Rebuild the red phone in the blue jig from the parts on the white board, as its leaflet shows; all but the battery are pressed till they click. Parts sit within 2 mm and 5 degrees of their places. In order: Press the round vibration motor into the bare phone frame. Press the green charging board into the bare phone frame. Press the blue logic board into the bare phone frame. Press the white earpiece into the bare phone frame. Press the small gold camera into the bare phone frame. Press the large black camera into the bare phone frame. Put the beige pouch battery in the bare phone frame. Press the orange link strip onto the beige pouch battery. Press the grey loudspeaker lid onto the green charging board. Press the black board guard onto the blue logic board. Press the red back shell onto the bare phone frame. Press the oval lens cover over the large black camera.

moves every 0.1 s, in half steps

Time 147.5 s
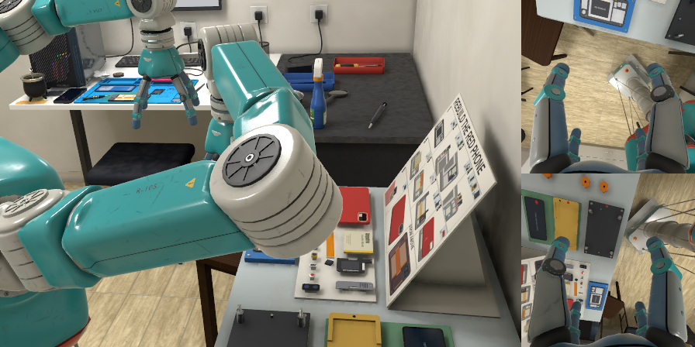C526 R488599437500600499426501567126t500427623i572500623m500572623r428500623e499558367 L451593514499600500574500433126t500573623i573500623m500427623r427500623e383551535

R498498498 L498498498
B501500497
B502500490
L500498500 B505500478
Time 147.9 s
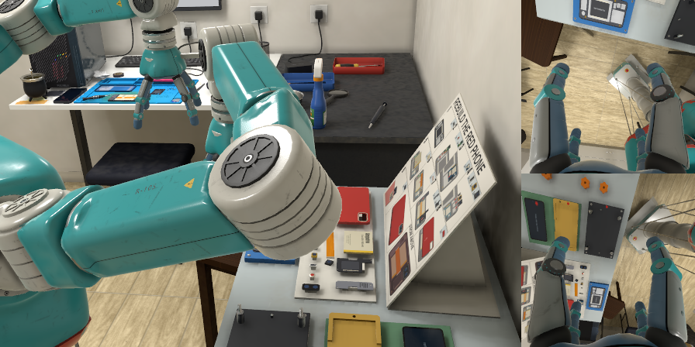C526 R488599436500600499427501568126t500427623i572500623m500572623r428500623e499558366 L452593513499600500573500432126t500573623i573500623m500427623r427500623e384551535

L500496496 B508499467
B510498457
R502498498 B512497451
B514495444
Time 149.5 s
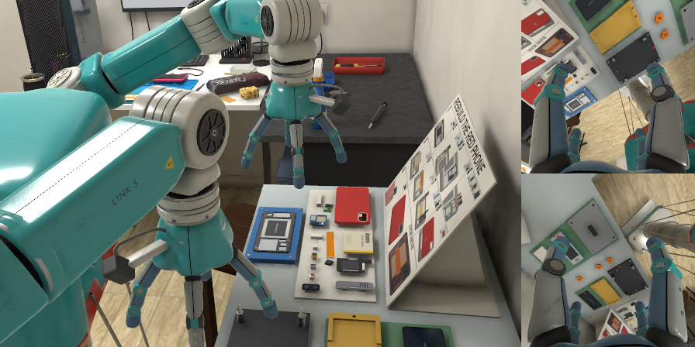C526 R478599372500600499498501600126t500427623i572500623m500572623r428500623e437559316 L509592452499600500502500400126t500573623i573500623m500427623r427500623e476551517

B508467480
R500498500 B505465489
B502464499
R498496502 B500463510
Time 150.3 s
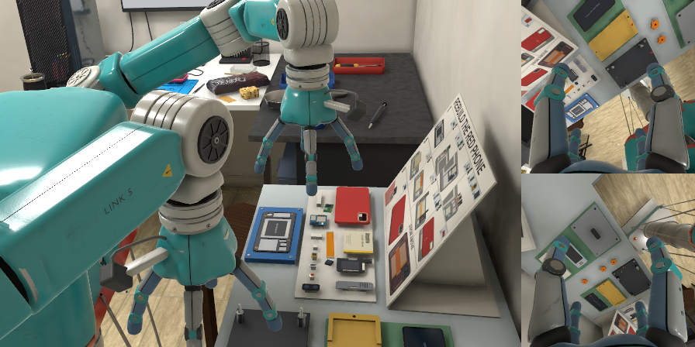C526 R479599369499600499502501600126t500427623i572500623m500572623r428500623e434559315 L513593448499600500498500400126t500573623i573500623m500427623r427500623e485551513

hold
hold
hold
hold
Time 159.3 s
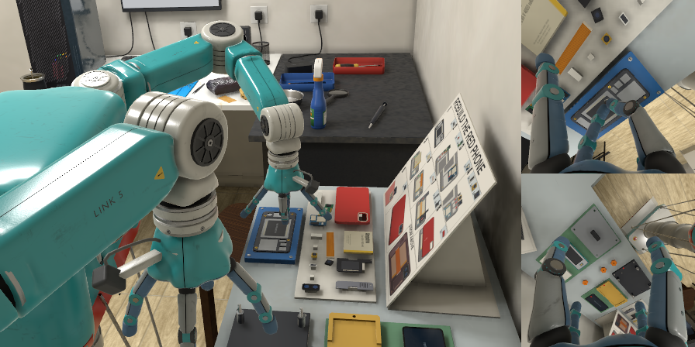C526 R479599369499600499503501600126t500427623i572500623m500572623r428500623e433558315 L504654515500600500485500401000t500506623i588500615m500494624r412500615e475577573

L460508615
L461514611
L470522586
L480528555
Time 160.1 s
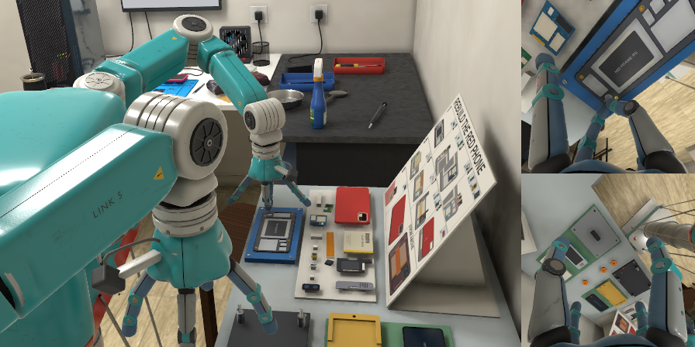C526 R478599368499600499503501600126t500427623i572500623m500572623r428500623e433559315 L497660538500600501485501401000t500506623i588500615m500494624r412500615e456576589

L500506498
L498514498
L498514500
L498510500
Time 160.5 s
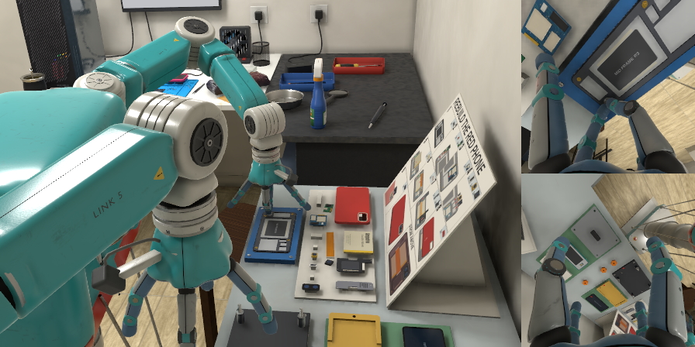C526 R479599369499600499503501600126t500427623i572500623m500572623r428500623e433559315 L497663538499600501485501401000t500506623i588500615m500494624r412500615e457577589

L500508500
L500508500
L498512500
L498516500
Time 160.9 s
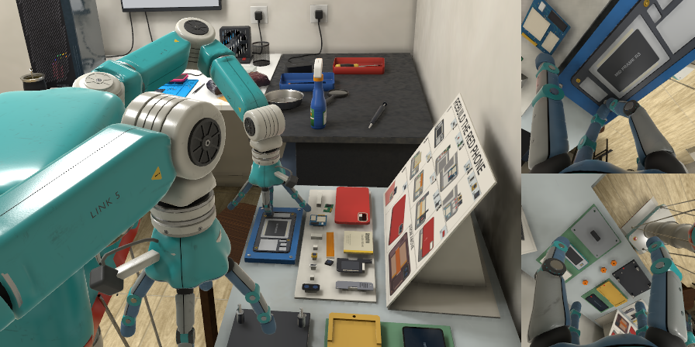C526 R478599368500600499503501600126t500427623i572500623m500572623r428500623e433559315 L497664538500600501485501401000t500506623i588500615m500494623r412500615e458578589

hold
hold
L498508500t500497498i503500497r497500497
L498502500t500501499m500501498
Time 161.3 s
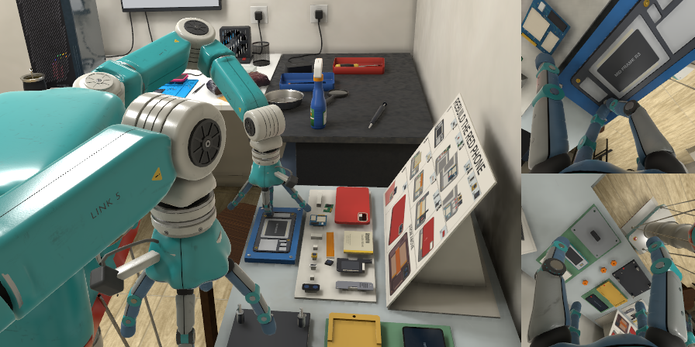C526 R478599368499600499503501600126t500427623i572500623m500572623r428500623e433559315 L497664538500600501485501401000t500506623i588500615m500494623r412500615e458578589

L498496500t500506500i504500497m500495500r496500497
L498490500t500507500i509500492m500493500r491500492
L498480500t500507501m500493501
L500476500i506500494r494500494
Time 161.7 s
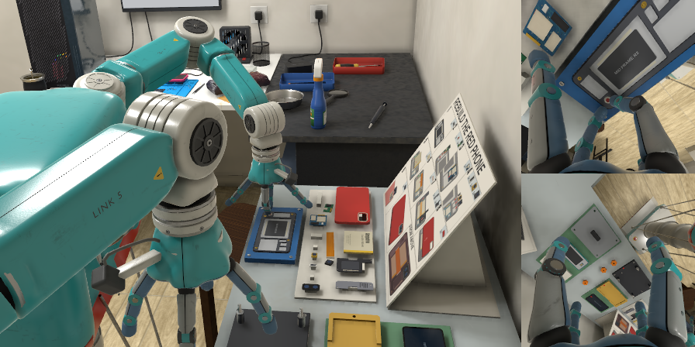C526 R478599368499600499503501600126t500427623i572500623m500572623r428500623e433559315 L496661538500600501485501401011t500513623i593500612m500488623r407500612e457577589

L500476500t500501500i503500497m500498500r497500497
L498478500i503500497r497500497
hold
hold
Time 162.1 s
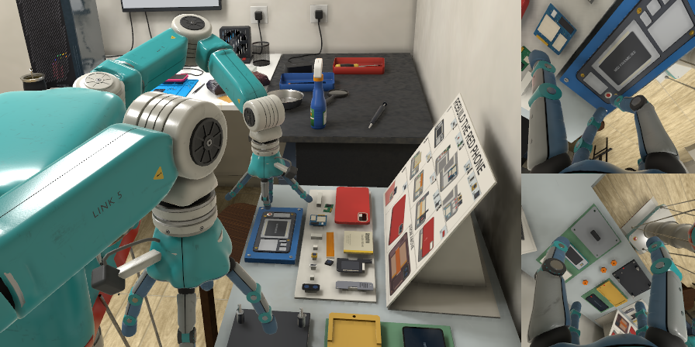C526 R478599369499600499503501600126t500427623i572500623m500572623r428500623e433559315 L496658538500600501485501401013t500513623i592500612m500487623r408500612e456576589

hold
L522484505500504498500t500504500m500496500
L549474511500506498500t500512500m500487500e513490491
L579476519498508498500e525494484
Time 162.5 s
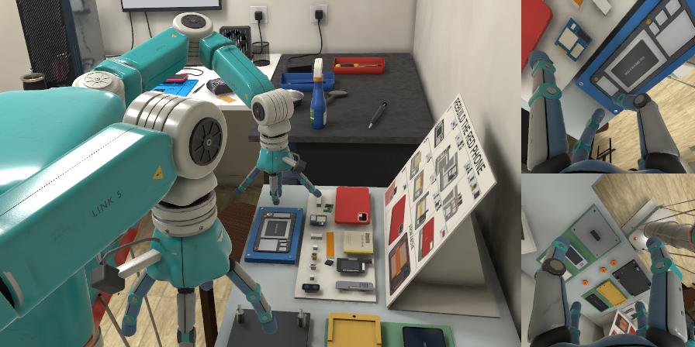C526 R478599369500600499503501600126t500427623i572500623m500572623r428500623e433559315 L504655539500600501482501402025t500520623i592500612m500481623r408500612e457575588

L602488523498510496500e542506473
L616500524500510496500
L612508525500510496500
L581522519500508496500
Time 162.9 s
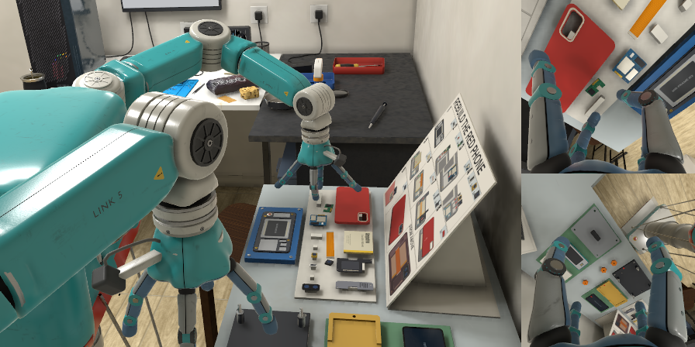C526 R479599368499600499503501600126t500427623i572500623m500572623r428500623e432558315 L527656544502600499475500403037t500525623i592500612m500475623r408500612e467578582

L551530513500506494500
L522522507500504496500
hold
hold
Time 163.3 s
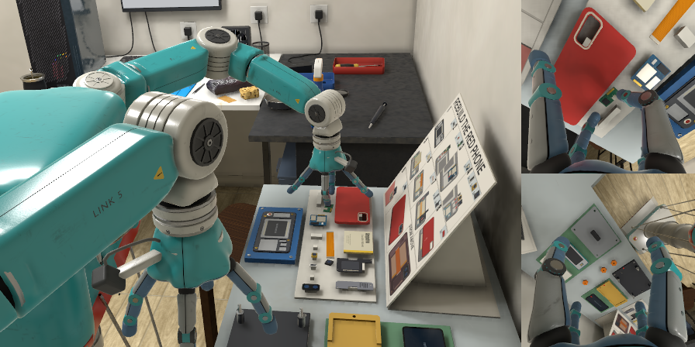C526 R479599369499600499503501600126t500427623i572500623m500572623r428500623e432558315 L532660545504600499473500404037t500525623i592500612m500474623r408500612e471582579

hold
L500506500
L500516498
L498522498
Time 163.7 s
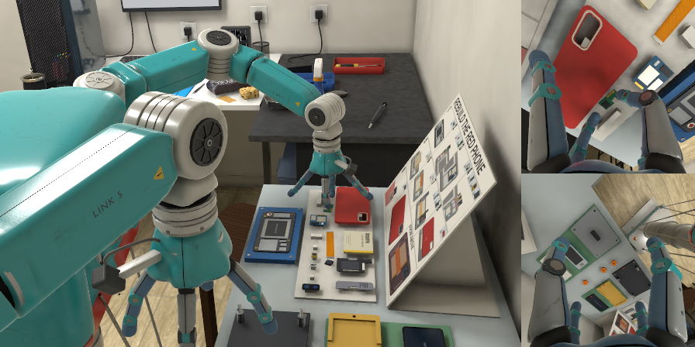C526 R479599369499600499503501600126t500427623i572500623m500572623r428500623e432558315 L532663545504600499473500404037t500525623i592500612m500474623r408500612e471583579

L498520500
L498514500
L498508500
hold
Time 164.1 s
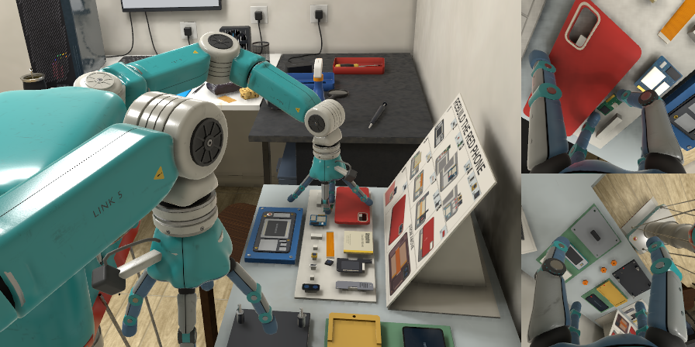C526 R479599369499600499503501600126t500427623i572500623m500572623r428500623e432558315 L532666545504600499473500404037t500525623i592500612m500474623r408500612e471584578

L498500500
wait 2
Lt500491500m500508500
Lt500488500m500512500
Lt500488500m500512500
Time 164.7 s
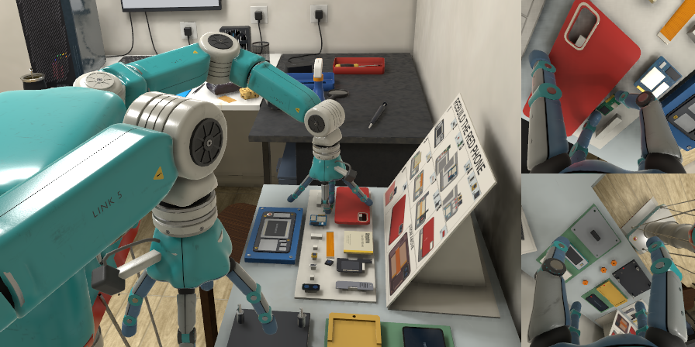C526 R478599368499600499503501600126t500427623i572500623m500572623r428500623e432558315 L532666545504600499473500404028t500520624i592500612m500478624r408500612e471585578

Lt500496498m500505498
Lt500494497i501500499m500510496r499500499
Li499500500r501500500
Li498500501r502500501
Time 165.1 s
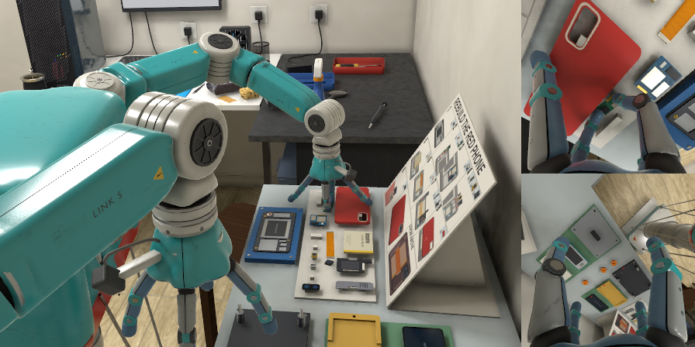C526 R478599368499600499503501600126t500427623i572500623m500572623r428500623e432558315 L532666545504600499473500404023t500517624i591500613m500481624r409500613e471584578

Li499500501r501500501
hold
hold
L498500500
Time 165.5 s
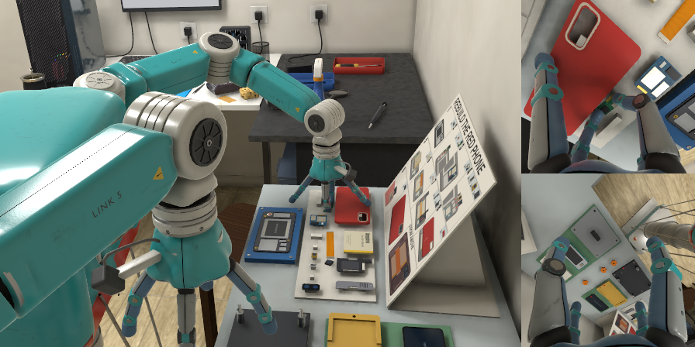C526 R478599368499600499503501600126t500427623i572500623m500572623r428500623e432558315 L532666545504600499473500404023t500517624i589500615m500480624r411500614e471584578

L498498500
L498494500
L498490500i499500501r501500501
L500484500
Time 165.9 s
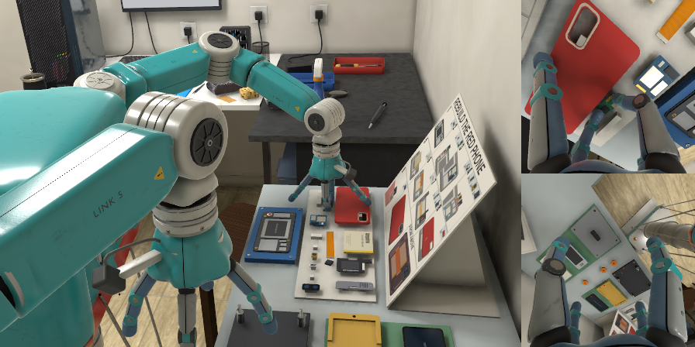C526 R479599369499600499503501600126t500427623i572500623m500572623r428500623e432559315 L532665545504600499473500404023t500517624i590500614m500480624r410500614e471584578

L500480500500504498500
L496474498500520500500
L490468499502540500500
L476464494502556502500
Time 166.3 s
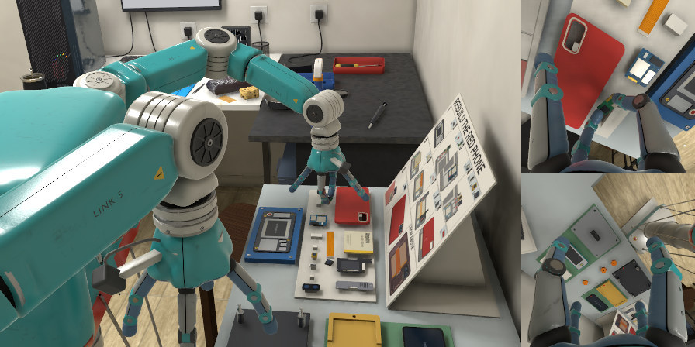C526 R479599369499600499503501600126t500427623i572500623m500572623r428500623e432558315 L530659545504600499454501411023t500517624i589500615m500480624r411500615e470582579

L457466487500566502500
L443474480500570502500e471474520
L432484476500574500500
L428492477500576500500
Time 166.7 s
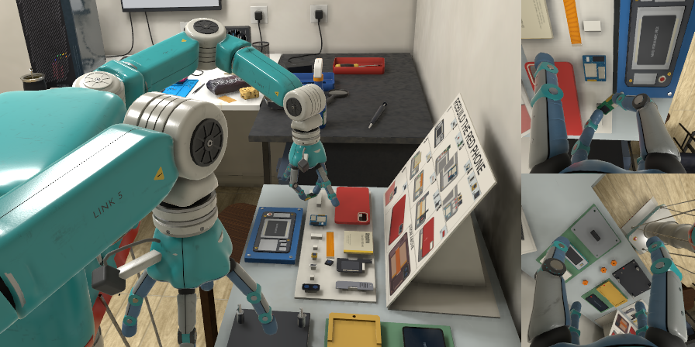C526 R479599368499600499503501600126t500427623i572500623m500572623r428500623e433559315 L518655540502600497415500447023t500517624i589500615m500480624r411500615e464577584

L428500477500576502500
L434508478500572502500
L445514482498568500500
L463520488498560500500
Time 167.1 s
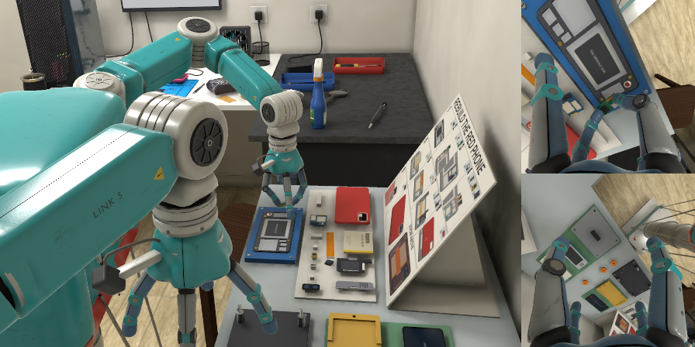C526 R479599368499600499503501600126t500427623i572500623m500572623r428500623e433559315 L505657536500600496400500497023t500517624i589500615m500480624r411500615e459577587

L480520493498550500500
L492512497498530502500
L498502498
L498498500500500500500
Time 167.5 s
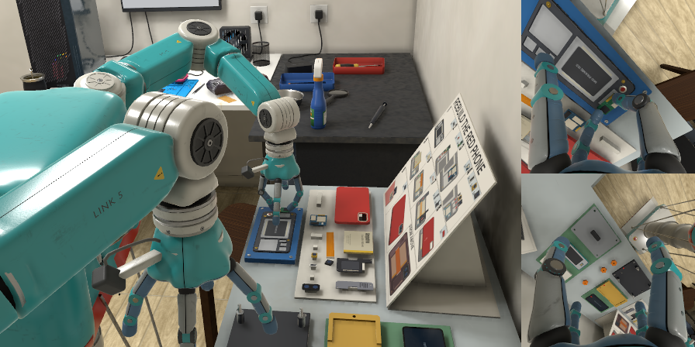C526 R479599369499600499503501600126t500427623i572500623m500572623r428500623e433559315 L503660536498600495401499515023t500517624i589500615m500480624r411500615e459579588

hold
L498500500
L500508500
L502514500
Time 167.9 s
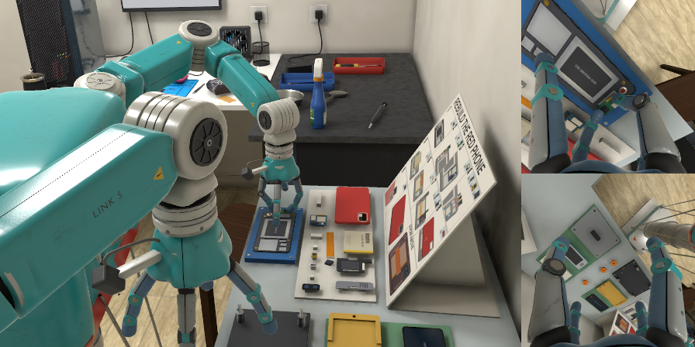C526 R478599368499600499503501600126t500427623i572500623m500572623r428500623e433559315 L503661536498600495401499515023t500517624i589500615m500480624r411500615e460579588

L500514500500498500500
L500510500
L500508500
L498510500
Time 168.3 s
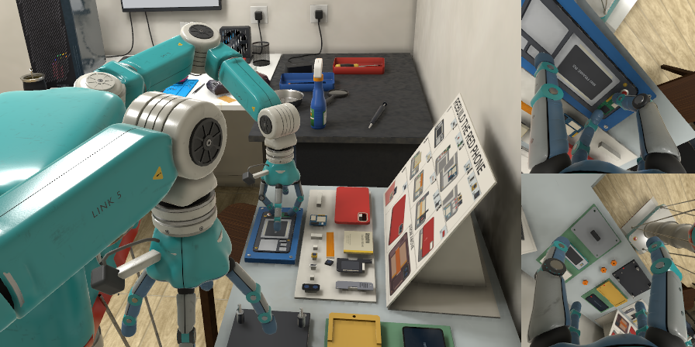C526 R478599368500600499503501600126t500427623i572500623m500572623r428500623e433559315 L504663536499600495401499514023t500517624i589500615m500481624r411500615e460581587

L498514500
L498520500e510504493
hold
hold
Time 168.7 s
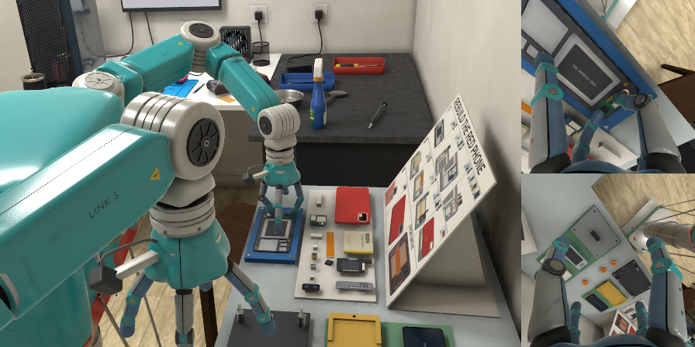C526 R478599368500600499503501600126t500427623i572500623m500572623r428500623e432559315 L504664536499600495401500514023t500518624i589500615m500481623r411500615e461580587

hold
hold
L496510500t500494498i501500499m500507498r499500499
L496502500t500499499i504500497m500502499r496500497
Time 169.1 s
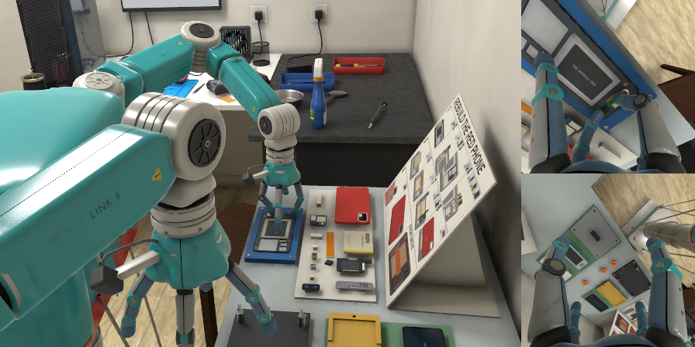C526 R478599368499600499503501600126t500427623i572500623m500572623r428500623e432559315 L504664536499600495401500514023t500518624i588500615m500481623r412500615e461580587

L496496500t500505499m500497499
L496492500t500507500m500495500
L498482500t500507500i503500497m500494500r497500497
L500476500t500503500i503500497r497500497
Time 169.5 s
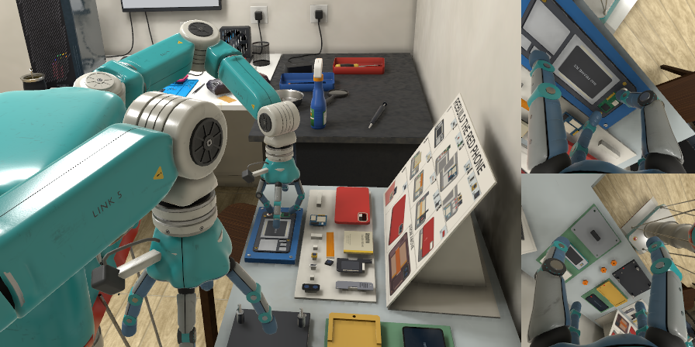C526 R478599369499600499503501600126t500427623i572500623m500572623r428500623e432559315 L504661536498600495401499514034t500524623i592500612m500477623r408500612e460579587

L500476500i503500497m500498500r497500497
L498478500i506500494r494500494
L498484500
hold
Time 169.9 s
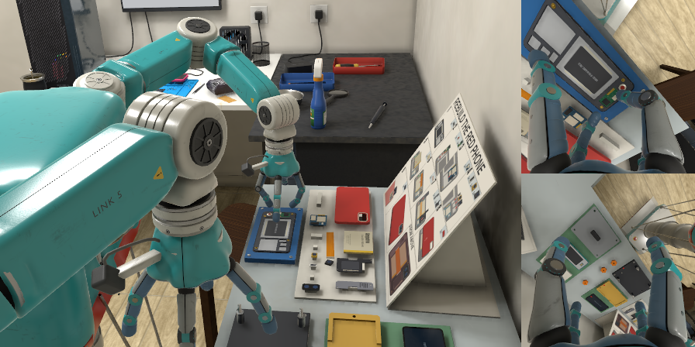C526 R478599369499600499503501600126t500427623i572500623m500572623r428500623e433559315 L503658536498600495401499514035t500524623i593500611m500476623r407500611e459577588

Li503500497r497500497
Li503500497r497500497
L502498500t500501500m500499500
L518490493502500500500
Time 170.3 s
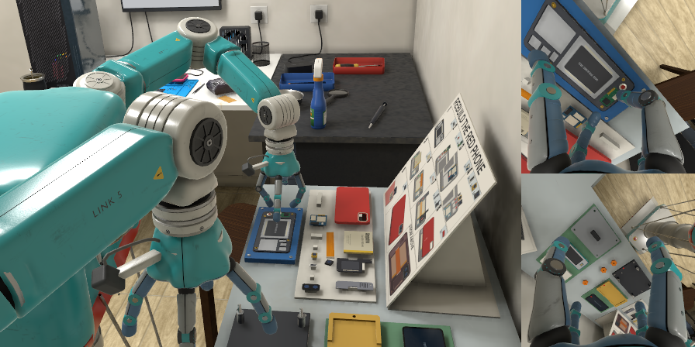C526 R478599369499600499503501600126t500427623i572500623m500572623r428500623e433559315 L504658536498600495401499514036t500525623i593500612m500475623r407500612e459577587

L539482485504502500500
L569484479506502500500
L584494474506500498500
L572506475506500498500
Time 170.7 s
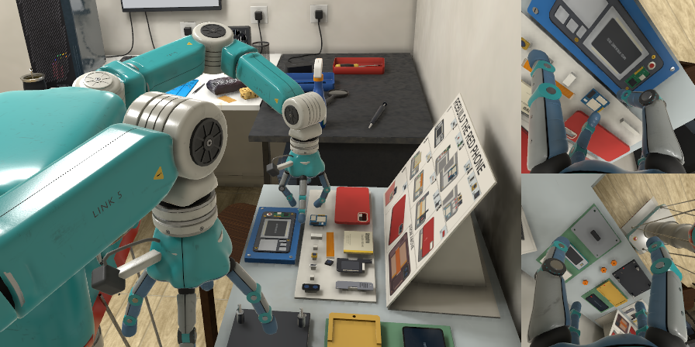C526 R479599368499600499503501600126t500427623i572500623m500572623r428500623e432559315 L519656531499600499401499515037t500525623i593500612m500475623r407500612e469579580

L551512483
L526510492
hold
L498498500
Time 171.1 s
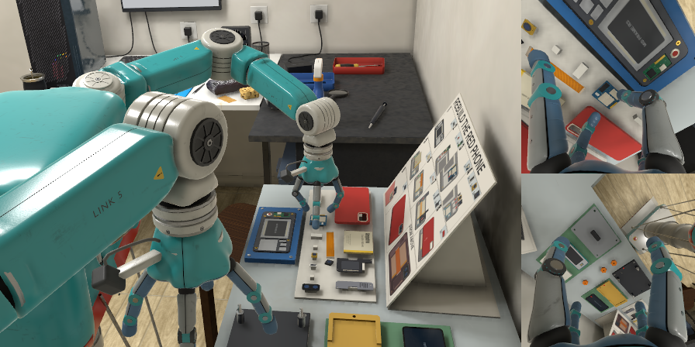C526 R479599369499600499503501600126t500427623i572500623m500572623r428500623e432559315 L524658529499600500401499515037t500525623i593500612m500475623r407500612e474582575

hold
L498498500
L498508500
L498516500
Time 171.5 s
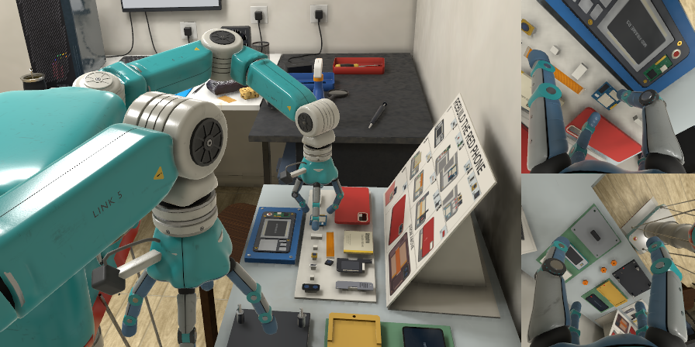C526 R479599368499600499503501600126t500427623i572500623m500572623r428500623e432559315 L524660529499600500401499515037t500525623i593500612m500475623r407500612e474582575

L498520500
L500518500
L500514500
L498508500
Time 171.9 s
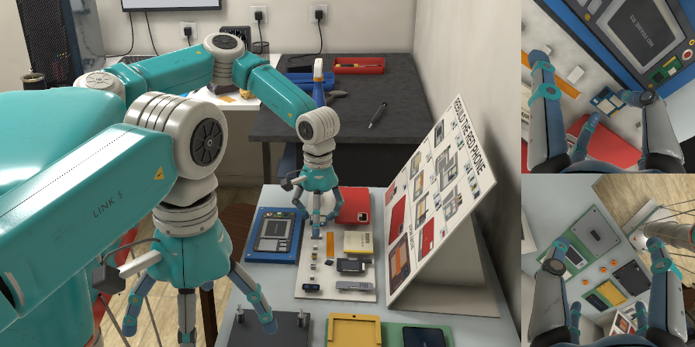C526 R479599369499600499503501600126t500427623i572500623m500572623r428500623e432559315 L524664529499600500401499515037t500525623i593500612m500475623r407500612e475584575

L498502500
hold
hold
Lt500492500m500508500
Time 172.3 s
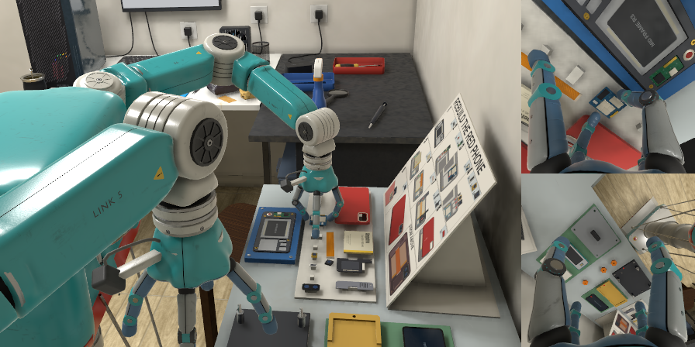C526 R479599369499600499503501600126t500427623i572500623m500572623r428500623e432559315 L524664529499600500401499515037t500525623i593500612m500475623r407500612e475585575

Lt500488500m500512500
Lt500488500m500512500
Lt500499499i503500497m500503498r497500497
Lt500494497i501500499m500510495r499500499
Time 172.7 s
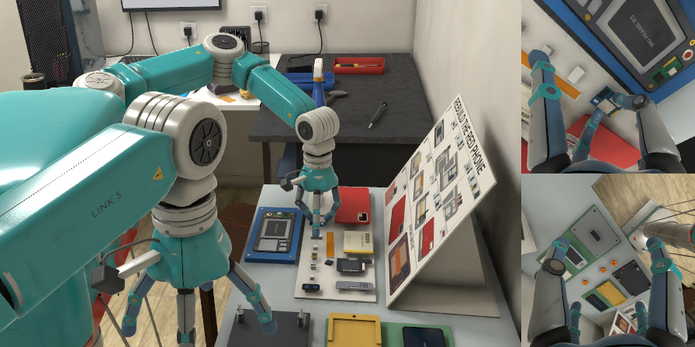C526 R478599368499600499503501600126t500427623i572500623m500572623r428500623e432559315 L524664529500600500401500515023t500518624i592500612m500481624r408500612e475584575

Li499500501r501500501
Lt500494498i498500501m500509497r502500501
Li498500501r502500501
hold
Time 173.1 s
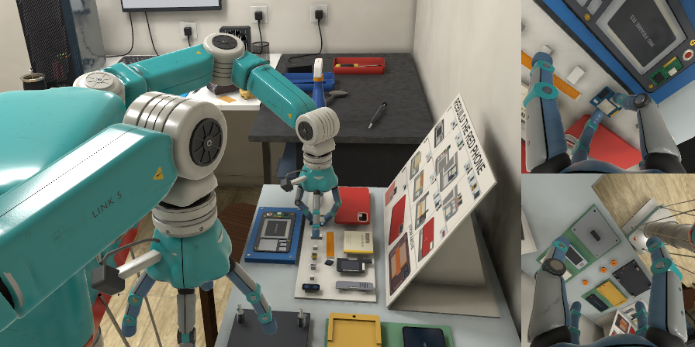C526 R478599368499600499503501600126t500427623i572500623m500572623r428500623e432559315 L524664529500600500401500515023t500518623i589500614m500481624r411500614e475584575

Li495500503r505500503
hold
Li495500503r505500503
L498498500
L498492500
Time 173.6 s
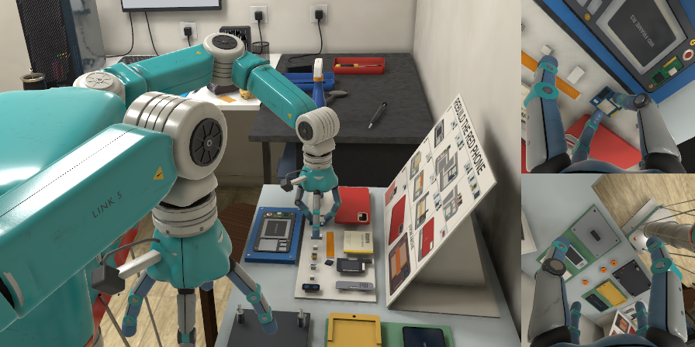C526 R478599368499600499503501600126t500427623i572500623m500572623r428500623e432559315 L524664529500600500401500515023t500518623i584500617m500481624r416500617e475584575

L498484500e500488500
Re500496502 L492472495e498480500
L479458483502500500500
L454458465
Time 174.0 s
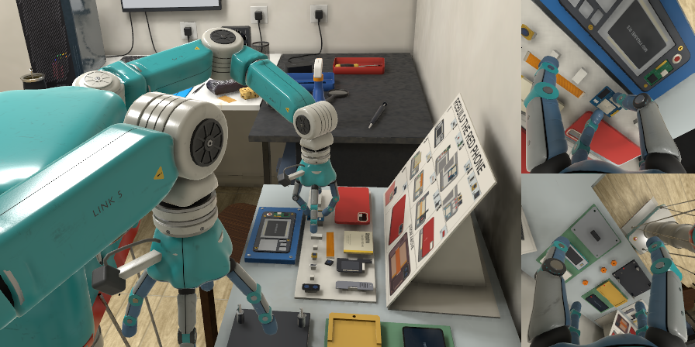C526 R479599369499600499503501600126t500427623i572500623m500572623r428500623e432558315 L522659528499600501401499515023t500518624i584500617m500481624r416500617e474581575

L426466441
L407484426
L403500422
L415516434
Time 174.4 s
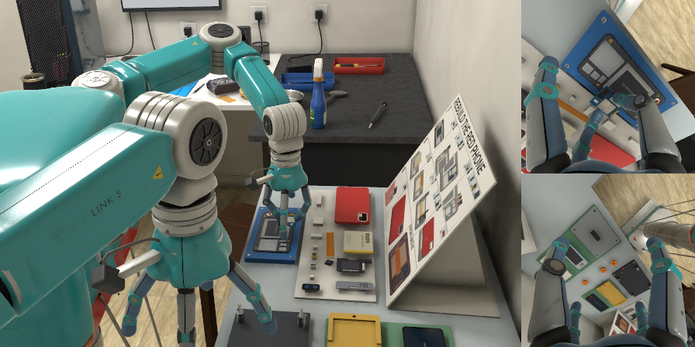C526 R478599368499600499503501600126t500427623i572500623m500572623r428500623e432558315 L504655513500600501401500515023t500518624i584500617m500481624r416500617e475578574

L441530452
L466528472
hold
L496500498
